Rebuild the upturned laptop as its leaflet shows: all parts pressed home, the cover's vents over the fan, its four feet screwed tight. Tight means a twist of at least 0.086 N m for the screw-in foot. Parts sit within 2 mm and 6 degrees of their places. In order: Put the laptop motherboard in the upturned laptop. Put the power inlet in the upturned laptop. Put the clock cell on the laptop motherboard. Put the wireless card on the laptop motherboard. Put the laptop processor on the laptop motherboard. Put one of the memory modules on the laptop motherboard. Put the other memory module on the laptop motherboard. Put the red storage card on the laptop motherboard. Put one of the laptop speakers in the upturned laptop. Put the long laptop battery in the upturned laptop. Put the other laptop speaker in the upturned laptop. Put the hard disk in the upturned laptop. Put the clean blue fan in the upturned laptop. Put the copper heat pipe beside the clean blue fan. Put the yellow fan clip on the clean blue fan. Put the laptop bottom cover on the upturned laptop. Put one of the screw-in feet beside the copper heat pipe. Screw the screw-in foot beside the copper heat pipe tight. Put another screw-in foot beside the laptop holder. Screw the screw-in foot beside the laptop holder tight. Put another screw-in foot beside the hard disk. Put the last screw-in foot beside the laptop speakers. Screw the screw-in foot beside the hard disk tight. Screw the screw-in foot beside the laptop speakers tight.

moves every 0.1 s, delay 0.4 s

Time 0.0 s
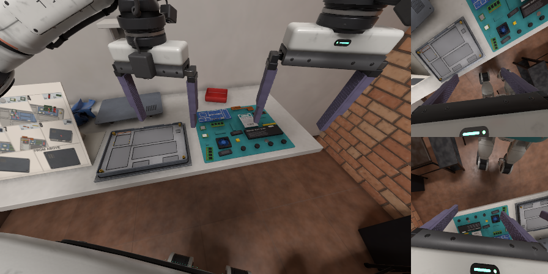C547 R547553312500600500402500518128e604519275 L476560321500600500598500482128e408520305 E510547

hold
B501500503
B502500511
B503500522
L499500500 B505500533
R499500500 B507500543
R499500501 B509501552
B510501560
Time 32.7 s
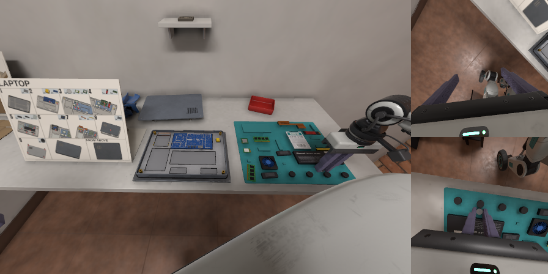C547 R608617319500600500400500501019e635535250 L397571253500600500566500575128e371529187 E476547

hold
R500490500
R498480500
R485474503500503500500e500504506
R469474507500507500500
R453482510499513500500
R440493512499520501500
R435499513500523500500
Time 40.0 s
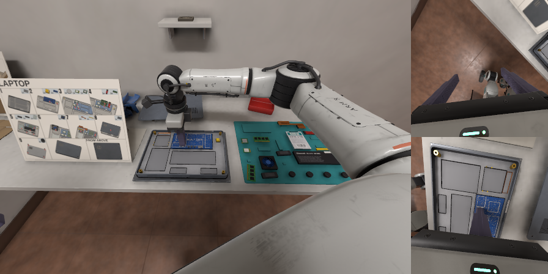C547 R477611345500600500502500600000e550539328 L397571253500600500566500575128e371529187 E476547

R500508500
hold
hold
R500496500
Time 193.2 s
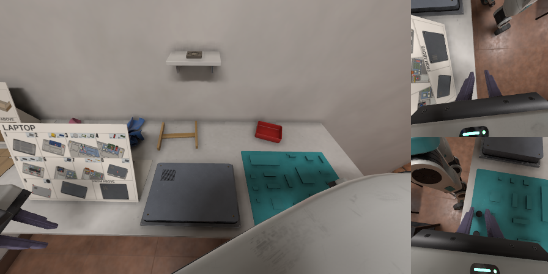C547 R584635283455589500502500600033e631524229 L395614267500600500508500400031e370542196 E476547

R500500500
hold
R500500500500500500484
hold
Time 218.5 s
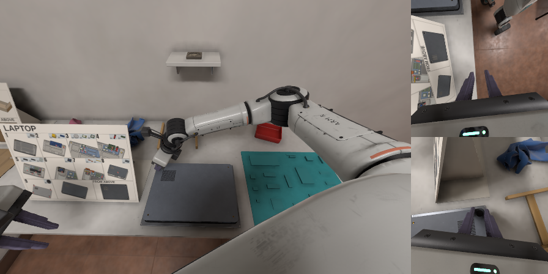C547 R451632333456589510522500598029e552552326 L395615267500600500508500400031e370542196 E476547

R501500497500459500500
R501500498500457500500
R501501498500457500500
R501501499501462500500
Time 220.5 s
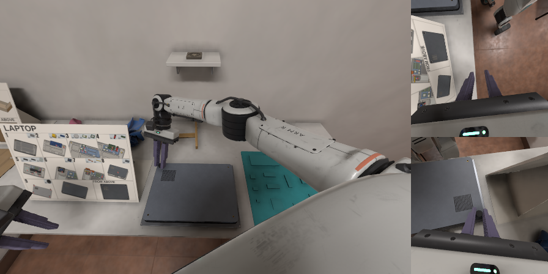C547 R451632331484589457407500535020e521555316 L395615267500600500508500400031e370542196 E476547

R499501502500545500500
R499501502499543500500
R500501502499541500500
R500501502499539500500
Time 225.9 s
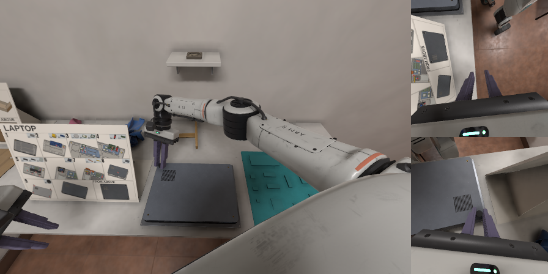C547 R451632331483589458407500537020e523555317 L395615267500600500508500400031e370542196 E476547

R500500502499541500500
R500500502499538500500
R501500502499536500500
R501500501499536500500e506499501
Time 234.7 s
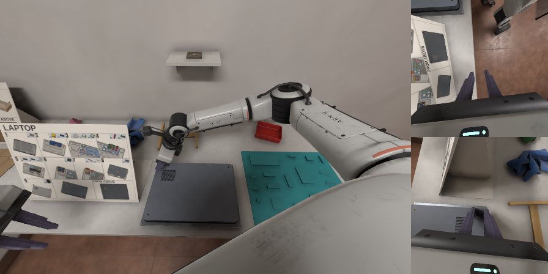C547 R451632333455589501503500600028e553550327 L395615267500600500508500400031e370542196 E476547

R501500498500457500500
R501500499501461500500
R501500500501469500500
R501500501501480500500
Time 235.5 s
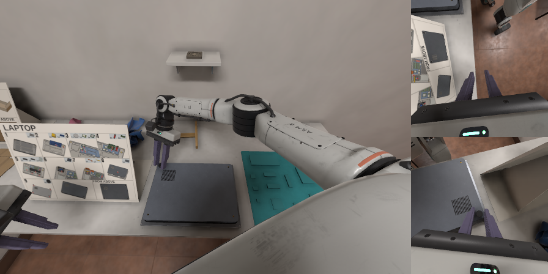C547 R451632331481589459410500543028e526555319 L395615267500600500508500400031e370542196 E476547

R500500500500500500492
hold
hold
hold
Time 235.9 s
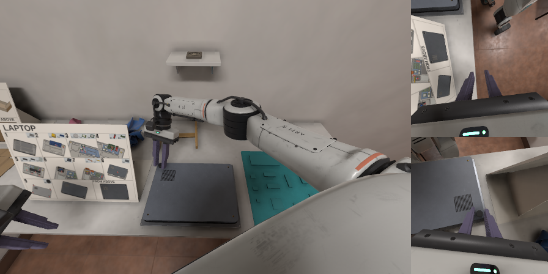C547 R452632331484589458407500536028e522555317 L395615267500600500508500400031e370542196 E476547

hold
R500500500500500500492
hold
R500500500500500500492
R500500500500506500500
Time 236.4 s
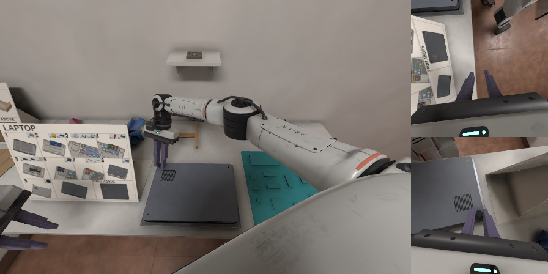C547 R452632331484589458407500536021e522555317 L395615267500600500508500400031e370542196 E476547

R499500500500518500500
R499500501500530500500
R499501502500540500500
R499501502499544500500
R499500502499542500500
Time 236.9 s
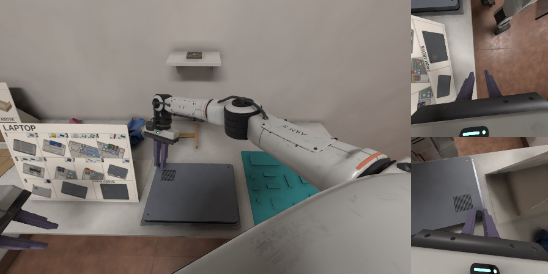C547 R452632331482589458408500539020e524555318 L395615267500600500508500400031e370542196 E476547

R500500502499540500500
R500500502499538500500
R500501502499537500500
R501501502499536500500e502496501
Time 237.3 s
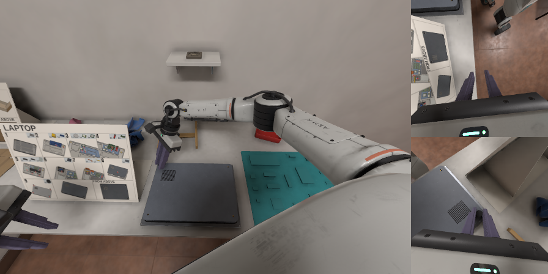C547 R451632332463589475443499582020e545555325 L395615267500600500508500400031e370542196 E476547

R501501501499536500500
R501501501499537500500
R502501501499541499500
R502501501498544500500
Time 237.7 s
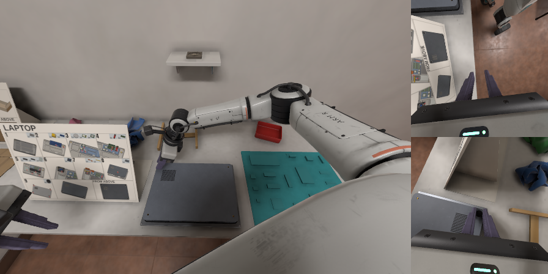C547 R450632333454589500498499600020e553550327 L395615267500600500508500400031e370542196 E476547

R502501501499538500500
R502501500499528500500
R501500499499516500500
R501500499
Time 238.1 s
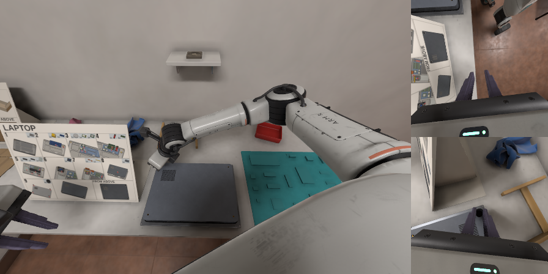C547 R451632334461589525553499585020e549552326 L395615267500600500508500400031e370542196 E476547

hold
hold
R501500499499500500515
R501500499499500500508
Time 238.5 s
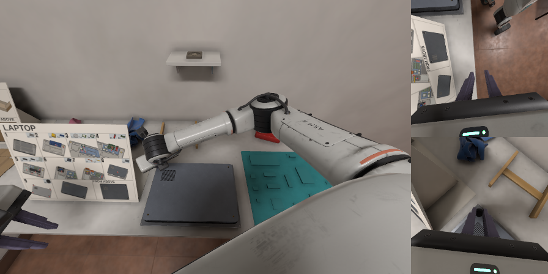C547 R451632334475589539583500555020e540555324 L395615267500600500508500400031e370542196 E476547

hold
hold
R500501500
hold
R499500500500495500500
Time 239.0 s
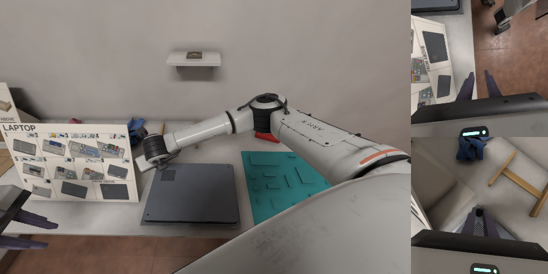C547 R451632334475589538584500555030e540556324 L395615267500600500508500400031e370542196 E476547

R499500500500484500500
R499500500500471500500
R500501499500460499500
R500500498500457500500e522480507
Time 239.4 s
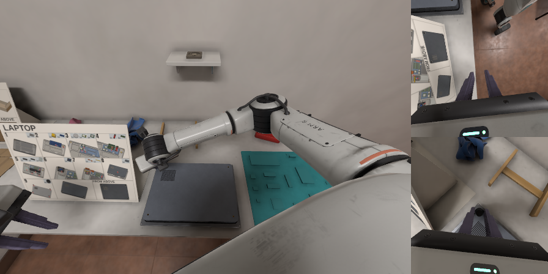C547 R451632334475589538584500555028e540556324 L395615267500600500508500400031e370542196 E476547

R499500498499460500500
R499500498499464500500
R500500499500465500500
R500500498500464500500
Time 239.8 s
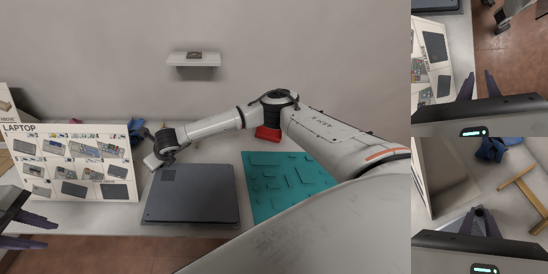C547 R451632333463589525555500583028e548553326 L395615267500600500508500400031e370542196 E476547

R500500498500464500500
R500500497500462501500
R501500497500459500500
R501500498500457500500
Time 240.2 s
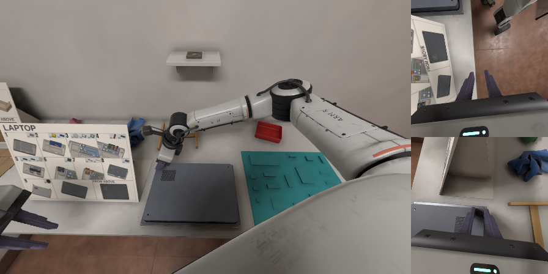C547 R451632333455589501502500600028e552548327 L395615267500600500508500400031e370542196 E476547

R501500498501457500500
R501500499501461500500
R501500500501469500500
R501501500500480500500
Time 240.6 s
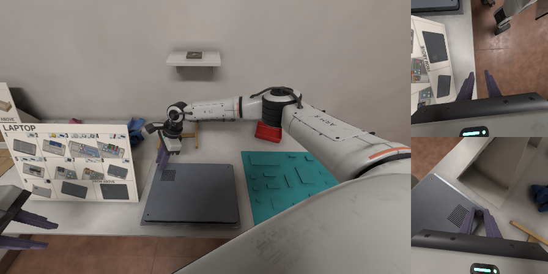C547 R451632332462589476447501585028e546553325 L395615267500600500508500400031e370542196 E476547

R501501501501491500500
hold
hold
hold
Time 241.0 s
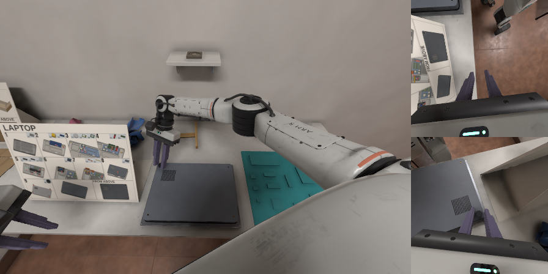C547 R451632331481589459410500543028e526555319 L395615267500600500508500400031e370542196 E476547

R500500500500500500492
hold
hold
hold
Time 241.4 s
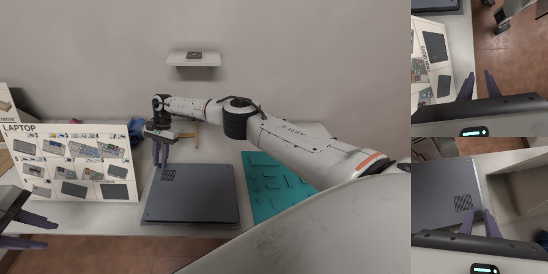C547 R451632331484589458407500536028e522555317 L395615267500600500508500400031e370542196 E476547

R500500500500500500492
hold
R500500500500500500492
hold
R500500500500507500500
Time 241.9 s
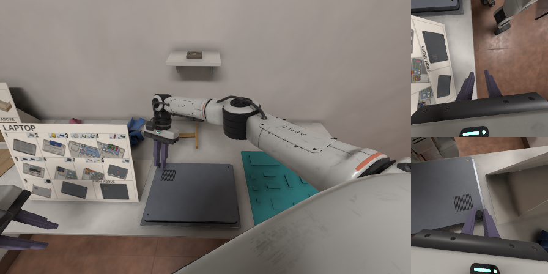C547 R451632331484589458407500536021e522554317 L395615267500600500508500400031e370542196 E476547

R499500501500518500500
R499501501500530500500
R499501502500539500500
R499501502500542500500
R499500502499541500500
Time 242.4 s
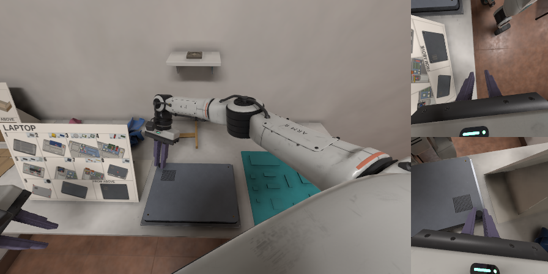C547 R451632331481589459410500543020e524555318 L395615267500600500508500400031e370542196 E476547

R500500502499540500500
R500500502499538500500
R501501501499536500500
R501501501499535500500e505501500
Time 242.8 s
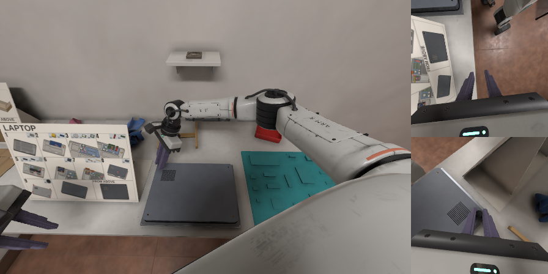C547 R451632332462589477448499585020e544554325 L395615267500600500508500400031e370542196 E476547

R501501501499536500500e500510498
R501501501499538500500
R502501501499541499500
R502501501499545499500
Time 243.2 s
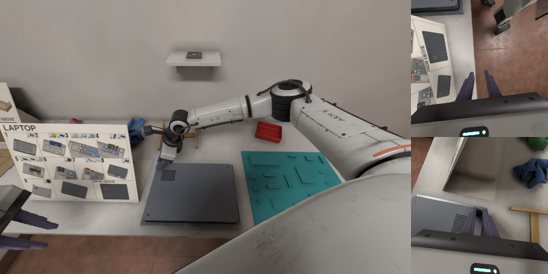C547 R450632333454589501502499600020e552549327 L395615267500600500508500400031e370542196 E476547

R502501501499540500500
R501501501499530500500
R501501500499518500500
hold
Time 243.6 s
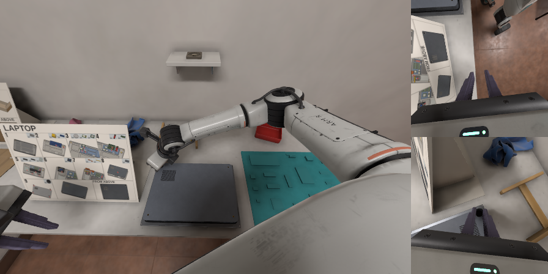C547 R451632334463589527557499582020e549553326 L395615267500600500508500400031e370542196 E476547

hold
R500501500499501500514
R500501500499501500509
hold
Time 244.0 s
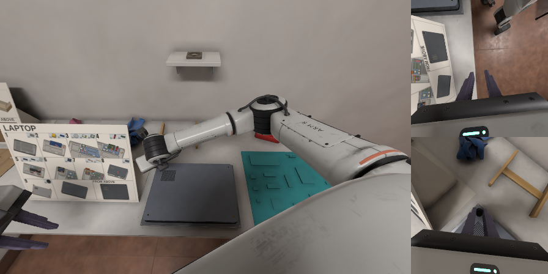C547 R451632334475589538583500555020e541557323 L395615267500600500508500400031e370542196 E476547

hold
hold
hold
R500500500500499500500
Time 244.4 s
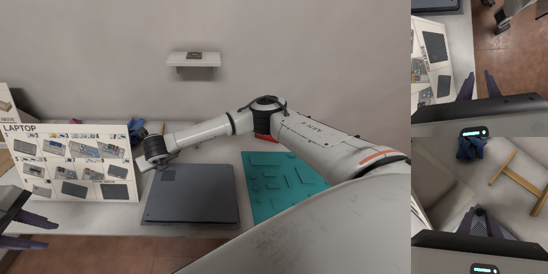C547 R451632334475589538584501554034e540557323 L395615267500600500508500400031e370542196 E476547

R499500500500490500500
R499500500500479500500
R499500500500468500500
R499500499500460500500
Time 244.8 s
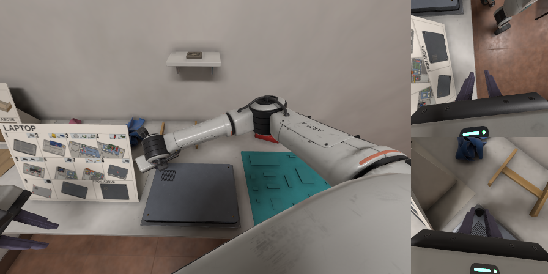C547 R451632334475589538584501554029e540557323 L395615267500600500508500400031e370542196 E476547

R499500498500459500500e520485506
R499500498500462500500e512482505
R499500499500463500500
R499500499500464500500
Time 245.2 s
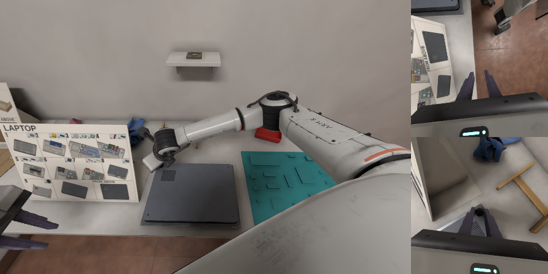C547 R451632333463589526558500581029e547555325 L395615267500600500508500400031e370542196 E476547

R500500498500464501500
R501500497500462500500
R500500498500459500500
R500500498500463500500
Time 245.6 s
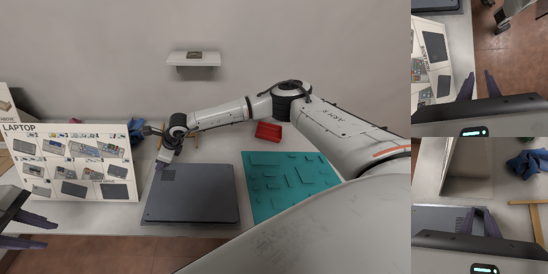C547 R451632333455589502505500600029e552549327 L395614267500600500508500400031e370542196 E476547

R501501497500471500500
R501500498500482500500
R500500499500492500500
hold
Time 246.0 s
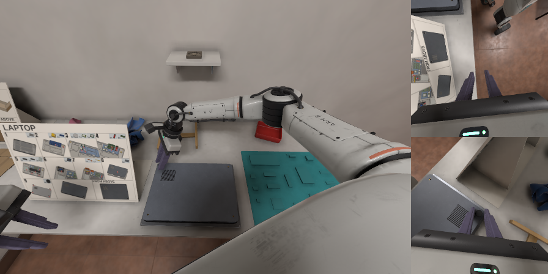C547 R451632332461589477450500587029e548553326 L395614267500600500508500400031e370542196 E476547

hold
R500500500501500500492
hold
hold
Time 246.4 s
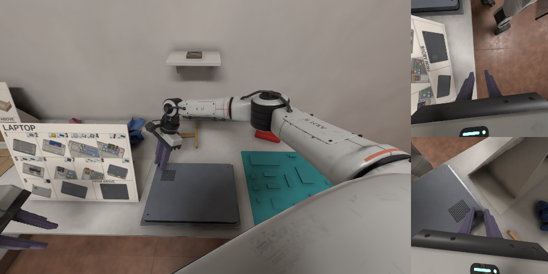C547 R451632332467589468431501573029e541554324 L395614267500600500508500400031e370542196 E476547

hold
R501500500500500500493
hold
R501500500500503500492
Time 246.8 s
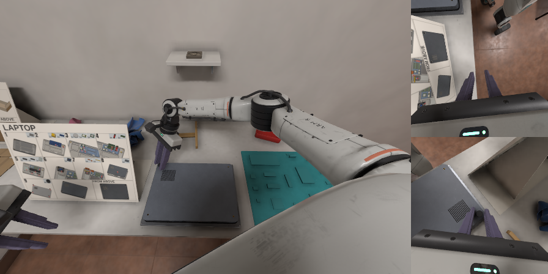C547 R451631331467589469431500573021e541554324 L395614267500600500508500400031e370542196 E476547

R500500500500511500500
R500500501500521500500
R500500502499531500500
R500500502499537500500
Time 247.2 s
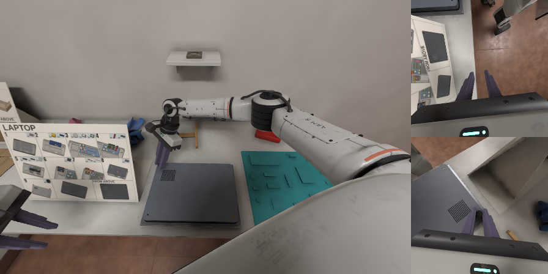C547 R451631332467589469432500573020e541554324 L395615267500600500508500400031e370542196 E476547

R500500502499538500500
R500501501499537500500e508491502
R501501501498537499500e505509498
R501500501498537500500e501518496
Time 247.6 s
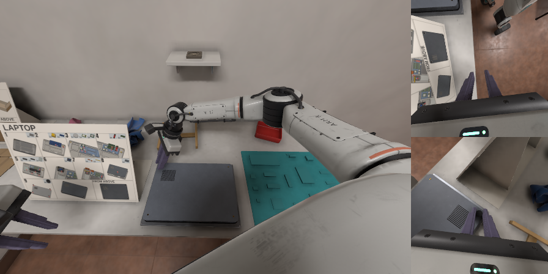C547 R451632332458589483462499592020e548553326 L395614267500600500508500400031e370542196 E476547

R501500501498532500500
R500500501498525500500
R500500500499515500500
R500500500
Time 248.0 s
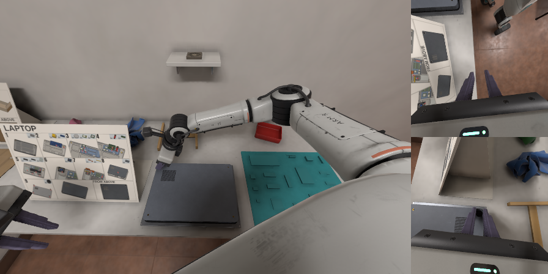C547 R451632333455589508516499599020e553551327 L395615267500600500508500400031e370542196 E476547

hold
hold
hold
hold
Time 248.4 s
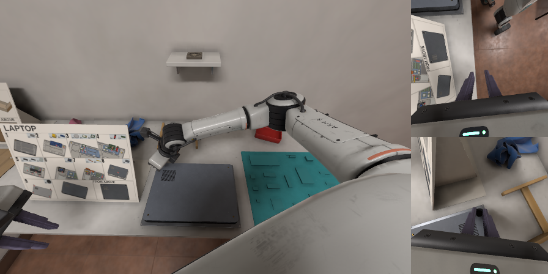C547 R451632333459589521545500589020e551555325 L395615267500600500508500400031e370542196 E476547

hold
R500500499
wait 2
R500500499499508500500
R500500500499515500500
R500500500500517500500
R500500500500517500500
R500500499500511500500
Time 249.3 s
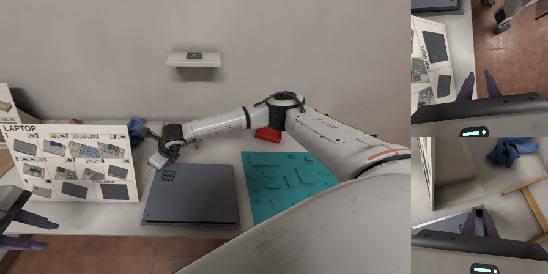C547 R451632333460589521546500589020e551555325 L395615267500600500508500400031e370542196 E476547

hold
hold
R500500499499507500500
R500500499499515500500
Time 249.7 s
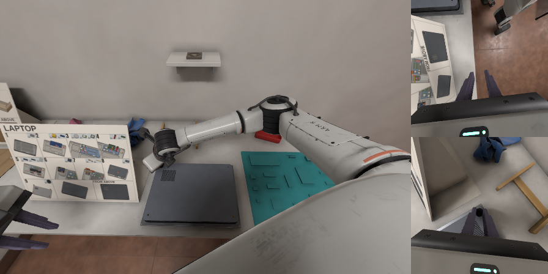C547 R451632334466589531566499575020e547558324 L395615267500600500508500400031e370542196 E476547

R500500500500518500500
R500500500500516501500
R500500499499510501500
hold
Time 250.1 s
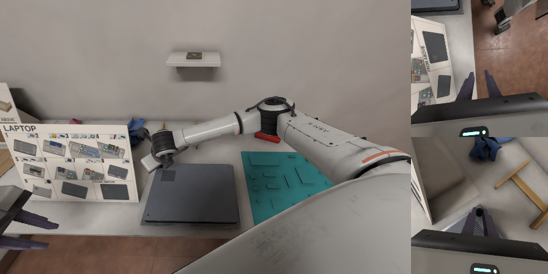C547 R451632334469589533572500570020e546558324 L395615267500600500508500400031e370542196 E476547

R500500499500502500500
R500500499500501500500
R500500499500500500515
R500500499499500500511
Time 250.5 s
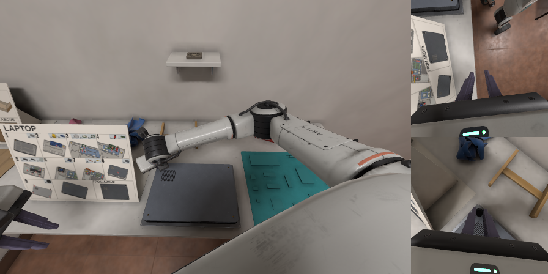C547 R451632334475589538583500555020e541560322 L395615267500600500508500400031e370542196 E476547

hold
hold
hold
hold
R500499501
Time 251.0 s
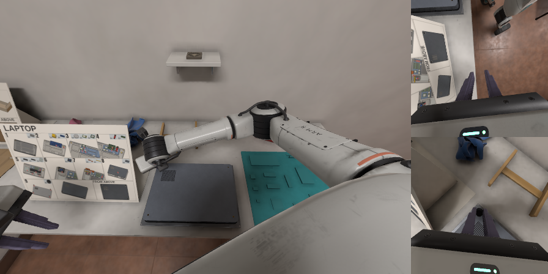C547 R451632334475589538584500555020e541560322 L395615267500600500508500400031e370542196 E476547

R500494501e498494502
R501488501
R507487500
R513489499
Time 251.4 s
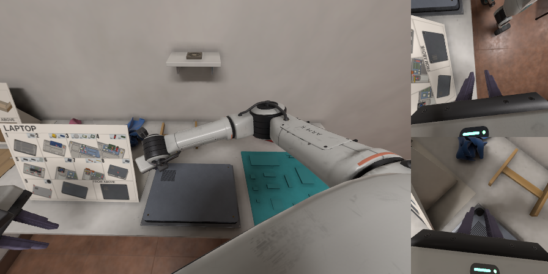C547 R451632333475589538584500555031e541560322 L395615267500600500508500400031e370542196 E476547

R510494500
hold
hold
R500501500
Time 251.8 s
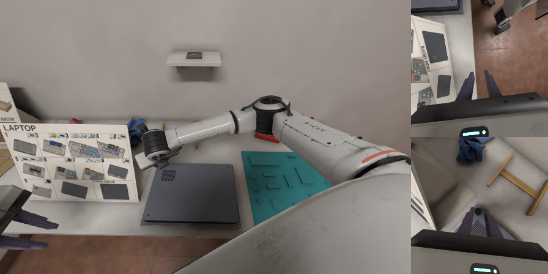C547 R453627334475589538584500555031e542557324 L395615267500600500508500400031e370542196 E476547

hold
hold
hold
hold
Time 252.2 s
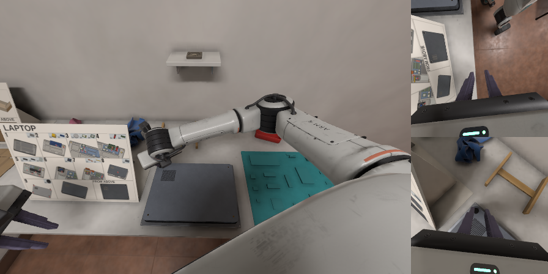C547 R455626334475589538584500555031e545557324 L395615267500600500508500400031e370542196 E476547

R522501496500497499504
R544501491499492499500
R558500488497486498500
R563500485496482497500e569486498
R565501485496480496500e571483491
R566501484496480495500e571482484
R567501484496480495500e568481476
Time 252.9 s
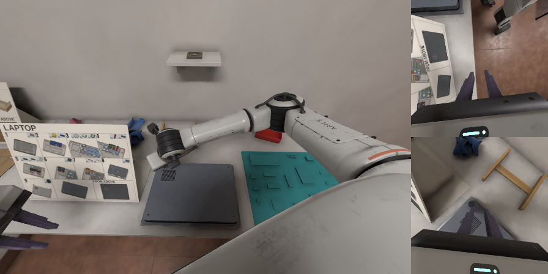C547 R464627332474590536581500559031e555556325 L395615267500600500508500400031e370542196 E476547

R567500484496480495500
R567500485497479495500
R567501485497479495500
R567501485498480495500
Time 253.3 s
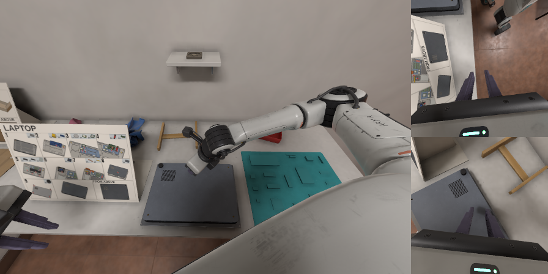C547 R492627325470593523561499579035e585550322 L395615267500600500508500400031e370542196 E476547

R568501485498480494500
R568500486499480494500
R568500486499480494500
R568501486499479494500e524489443
